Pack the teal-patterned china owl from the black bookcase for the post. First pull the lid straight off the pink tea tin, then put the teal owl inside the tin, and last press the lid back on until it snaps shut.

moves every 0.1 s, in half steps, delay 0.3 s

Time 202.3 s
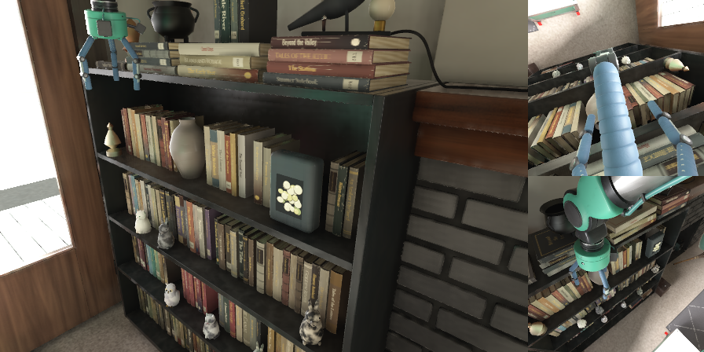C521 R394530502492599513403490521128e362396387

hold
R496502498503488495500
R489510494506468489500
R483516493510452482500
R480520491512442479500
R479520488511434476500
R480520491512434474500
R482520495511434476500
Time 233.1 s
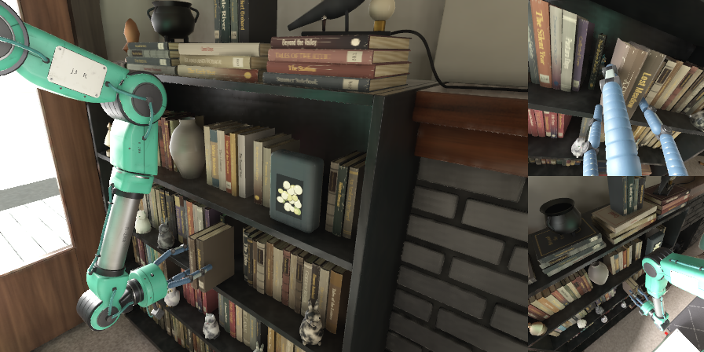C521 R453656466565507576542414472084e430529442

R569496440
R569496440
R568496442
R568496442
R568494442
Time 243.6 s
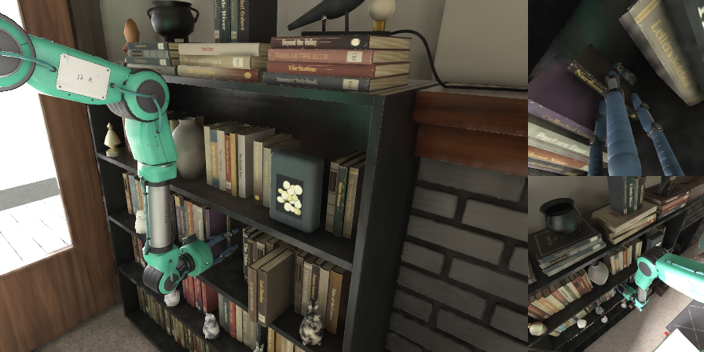C521 R475660509559505581581500441058e430528447

hold
R500498500500500500463
hold
hold
hold
hold
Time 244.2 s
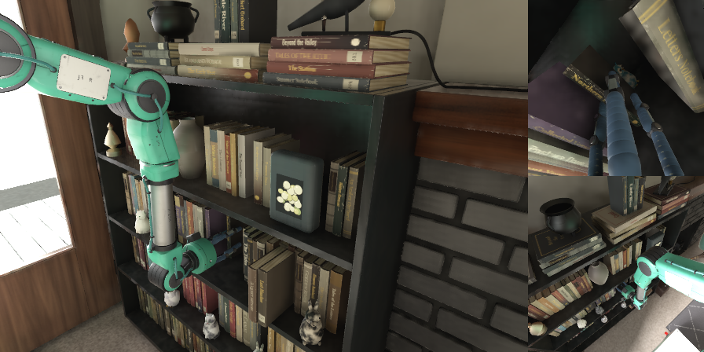C521 R477660512559505581581500441058e430528448

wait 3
R500502500
R497502501
R497502501500502500500
R496502503500504500500
R496502503500506500500
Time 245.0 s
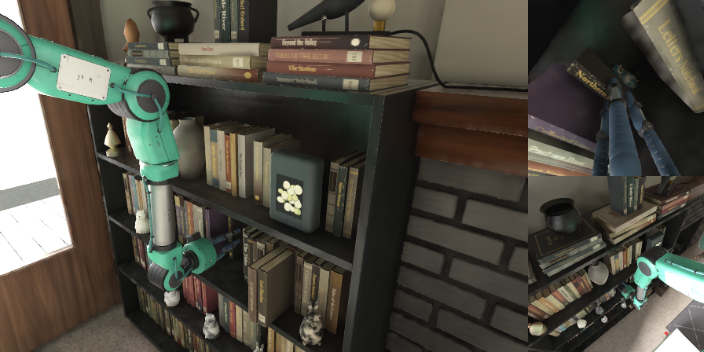C521 R477659512559505581581500441031e430528448

hold
hold
hold
R490500490
R479498480
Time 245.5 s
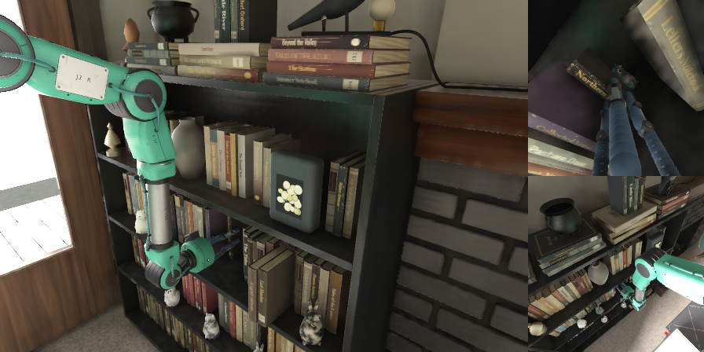C521 R477659512561505579579499439031e428528450

R471496470
R468494467500502500500
R464494462500504500500
R457496458500504500500
R457496458503504499500
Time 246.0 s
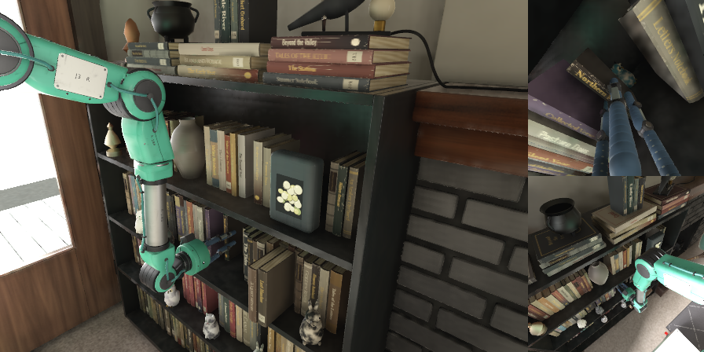C521 R473659508561505579579500439031e427528449

R458496461503504499500
R462498470501504498500
R466496483
R472498501
R476498514
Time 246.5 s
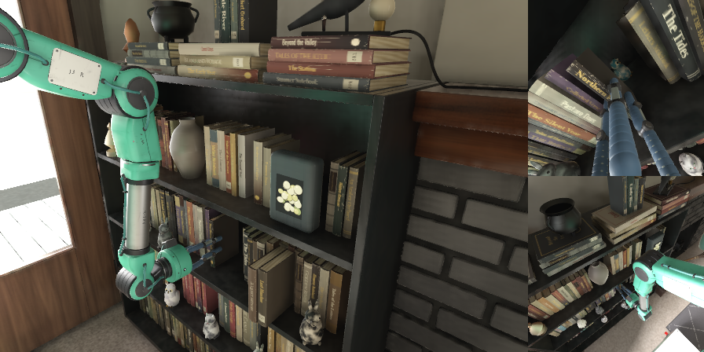C521 R461659497564506577577500436031e422527451

R482498515
R486498513
R488498509503498499500
R488498509e497502510
R492498507501496498500
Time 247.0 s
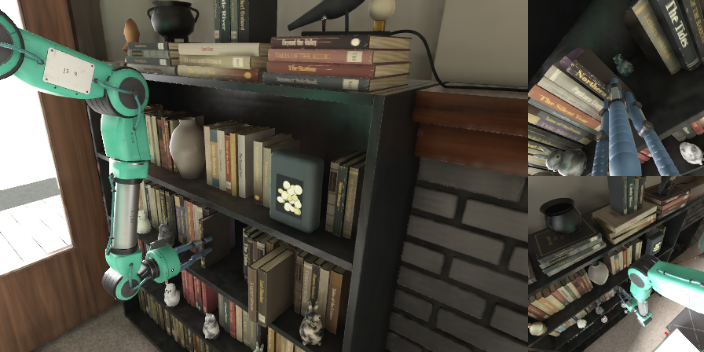C521 R454659497565506576576500435031e415528455

hold
hold
R500496484502498501500
R500494463
R491494441
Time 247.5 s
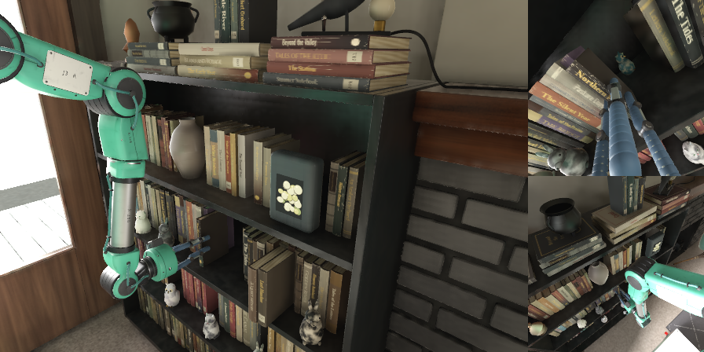C521 R452658498565505576576499435031e413528458

R479496427
R470496422
R472496418503502499500
R483496418
R500498418
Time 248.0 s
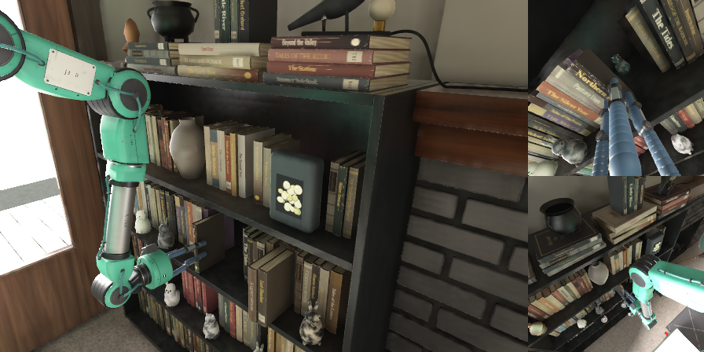C521 R451658489564506576576500435031e417529454

R529498422
R554498427
R569498433
R574500436
R576500437
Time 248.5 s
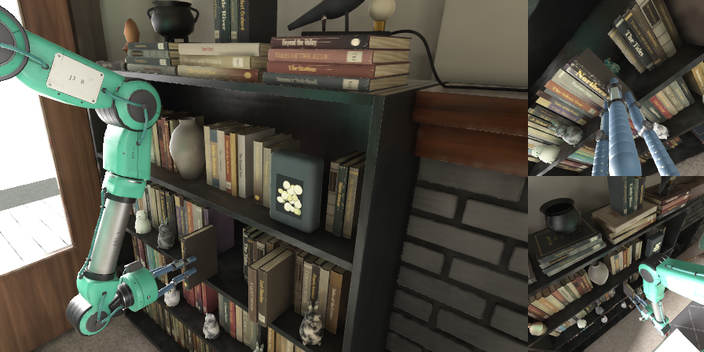C521 R448657465565506576576500435031e428533443

R573498437
R567498441
R560500449
R553500465
R544500486
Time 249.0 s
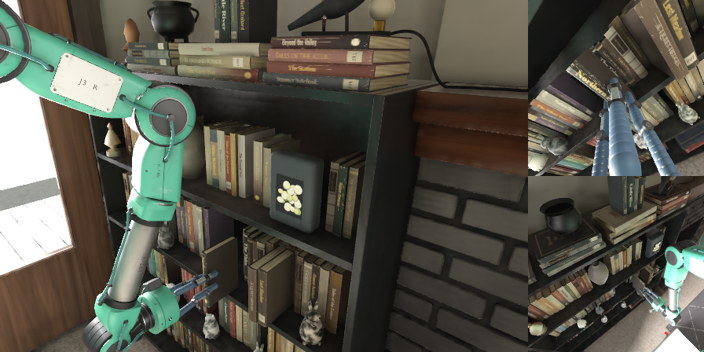C521 R468657447565505576576500435031e454533413

R534502505
R526502519
R520500522
R514500519
R514500517
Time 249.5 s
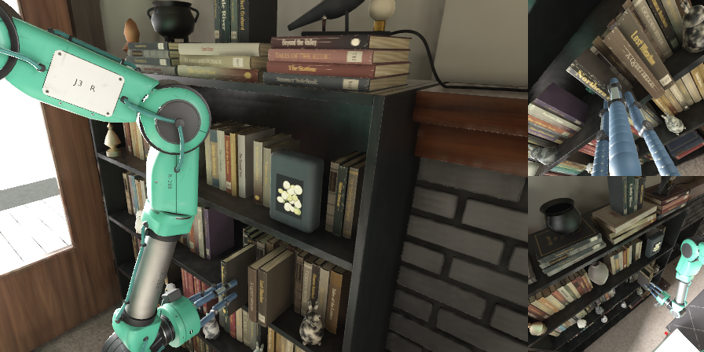C521 R481658440565505576576500435031e463531398

R512500516
R511502513
R507504508
R504504505
hold
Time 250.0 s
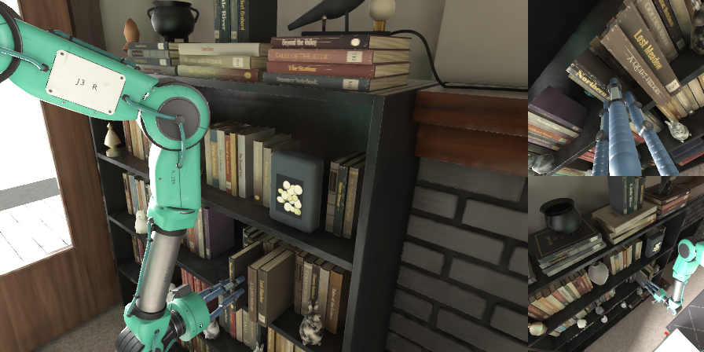C521 R485659445565505576576500435031e462530401

hold
hold
hold
R500498500
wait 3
R500500500500500500522
hold
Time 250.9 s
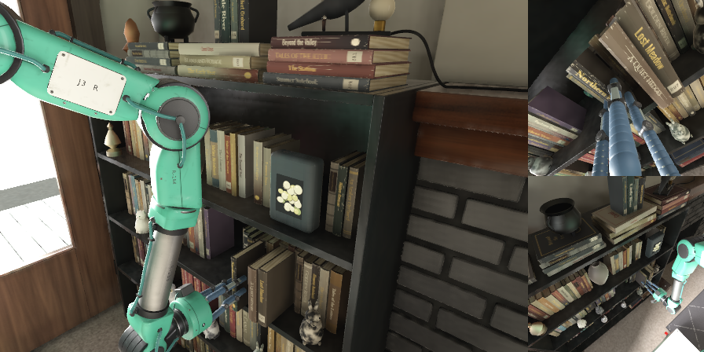C521 R486659446565505576576500435031e462531402

hold
hold
hold
hold
hold
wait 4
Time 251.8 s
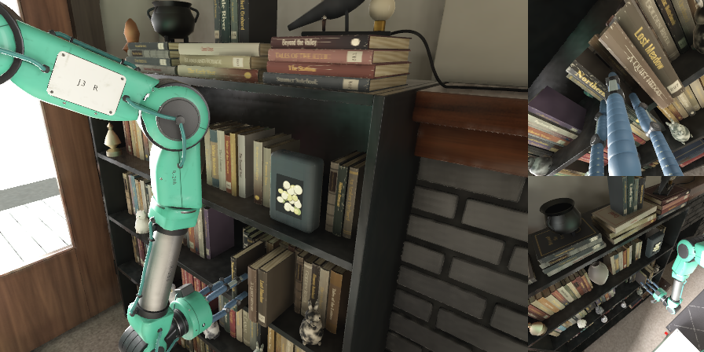C521 R486659446565505576576500435053e462531402

hold
R503498499
hold
R497498494
R482498479
R471498466
R467498461
R462498470498500499523
R457498488494498494500
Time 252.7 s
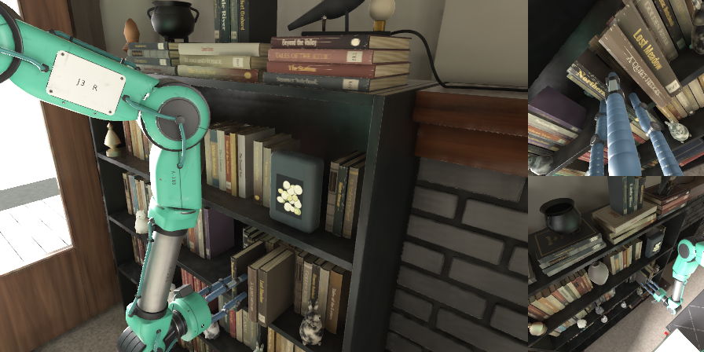C521 R485659444565505576576500435053e462531401

R447496514488496489500
R434496541481492485500
R424496559477490483500
R422498567477490480500
R433498573475492479500
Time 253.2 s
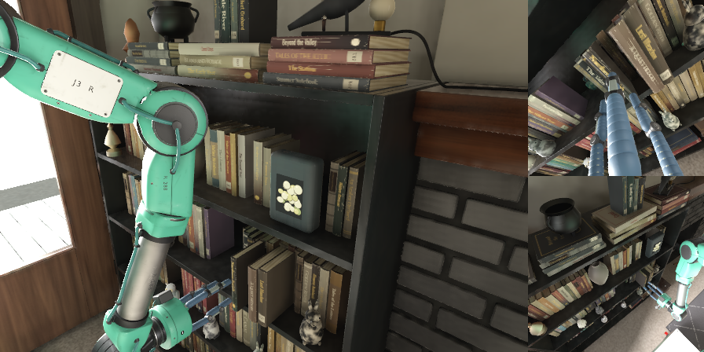C521 R475659439565506576576496436054e461532400

R454496584475490479500
R480496594478490481500
R506498597481492485500e458466568
R523498595484492487500
R534498587489494492500
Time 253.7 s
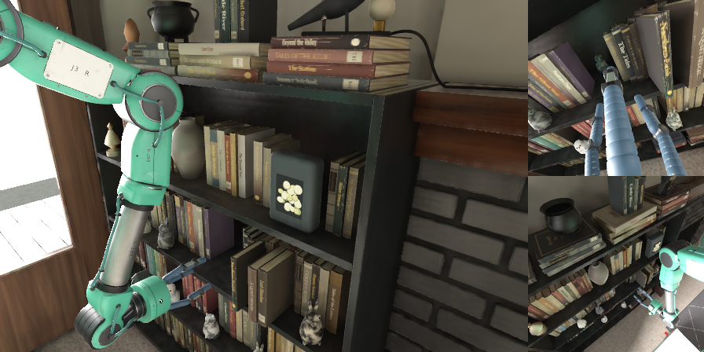C521 R456658459559513579578466448076e443527426

R538498580493496496500
R541498575496498498500
R545500568
R542500560
R537502550
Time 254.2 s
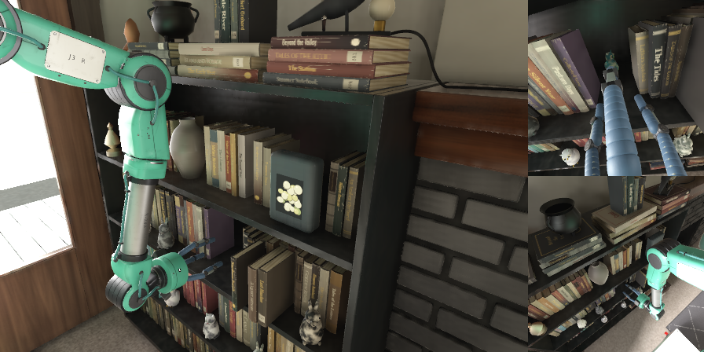C521 R462658483556517581576451457076e434520439

R531500540
R520500529497500501500
hold
R503498504
hold
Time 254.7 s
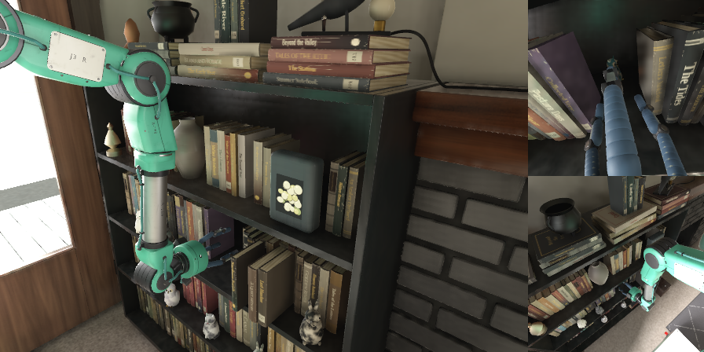C521 R473658499556516581576451457076e433518442

hold
R512500516504500502496
R526500532506500506500
R533500539506500506500
R533500539505500507500
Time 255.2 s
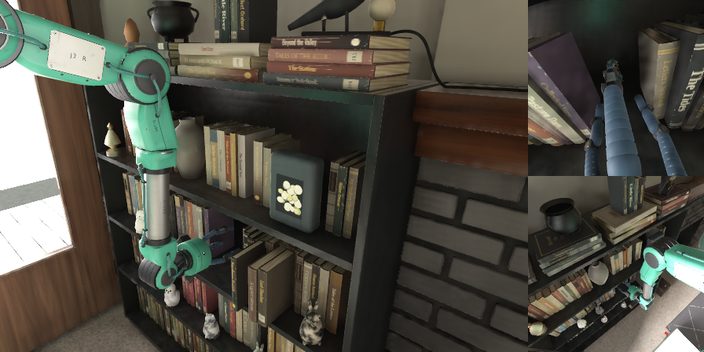C521 R474658501556517581576451458076e433518442

R532500538505500507500
R530498537506500506500
R525500530506498506500
R522500523504498505500
R511500513
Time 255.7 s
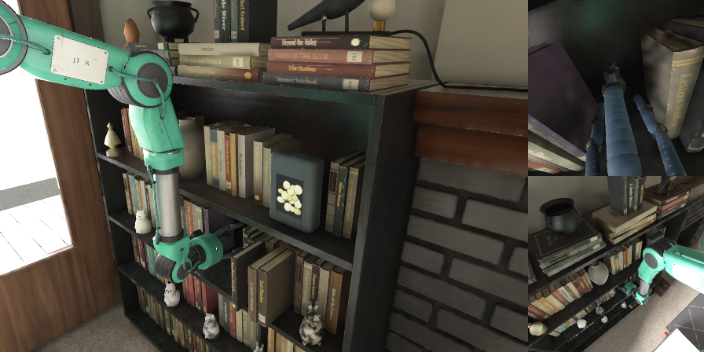C521 R482658511555516582579457455072e434519443

R504498505
hold
hold
hold
hold
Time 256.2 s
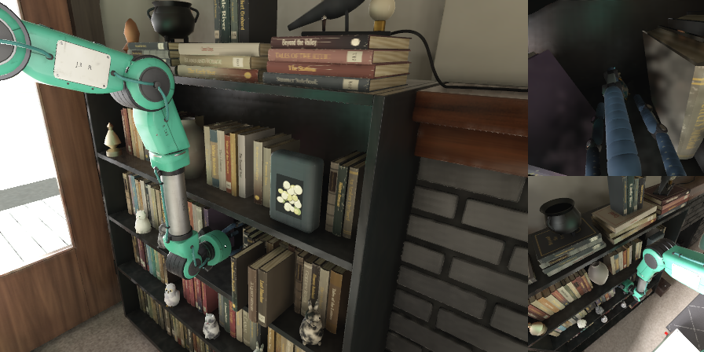C521 R486658516554514583580461455072e435521442

Re487500491
Re478502481
hold
Re467504468
Re463506464
Re462506461
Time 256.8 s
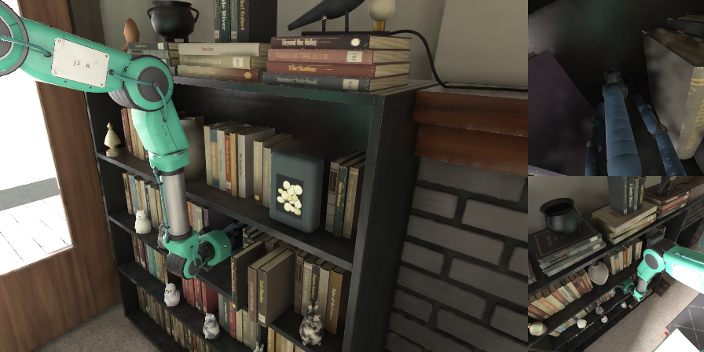C521 R487658516554515583580461455072e435521442

Re460508460
Re460508460
Re459508459
Re459508459
Re459508459
hold
Re458508456
Re458508456
Re458508456
Re458508456
Re458508456
Re458508456
Re458508456
Re458508456
Re458508456
Re458508456
Re458508456
Re458508456
Re458508456
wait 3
Re486500488
Re478502479
hold
Re465506465
Re462506461
Re460508460
Re460508460
Re459508459
Re459508459
Re459508459
hold
Re458508456
Re458508456
Re458508456
Re458508456
Re458508456
Re458508456
Re458508456
Re458508456
Re458508456
Re458508456
Re458508456
Re458508456
Re458508456
Re458508456
Re458508456
Re458508456
Re458508456
Re458508456
hold
hold
R482496479
R463492459
R453488445
R450486441
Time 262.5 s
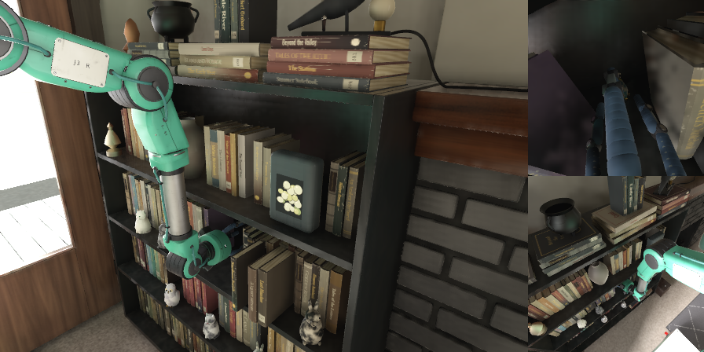C521 R487658516554515583580461454072e435521442

R446488436
R445488438
R447488439
R449486440
R454490447
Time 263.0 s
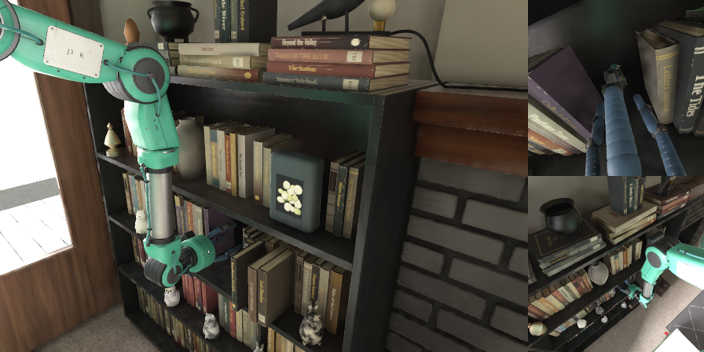C521 R474655502554515583580461455072e433516440

R461492456
R469492465
R478494474
R487498486
hold
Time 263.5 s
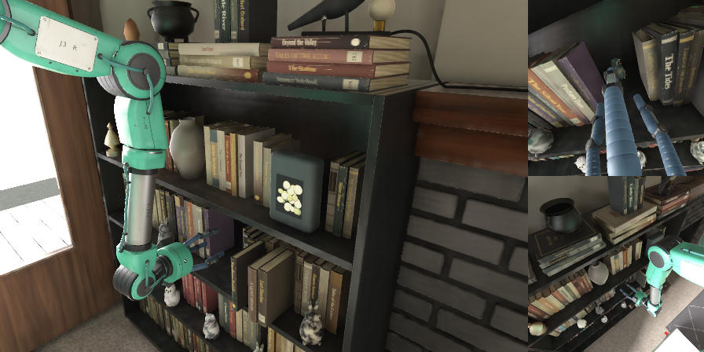C521 R462653488554515583580461455072e432515437

hold
hold
hold
hold
R502500501
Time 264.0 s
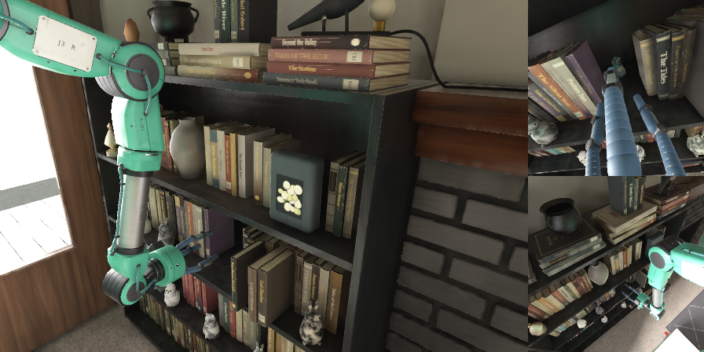C521 R458652483554515583580461455072e432515437

R503500504
R503500504
R503500504
R503500504
R504502505
R503502504
R504500502
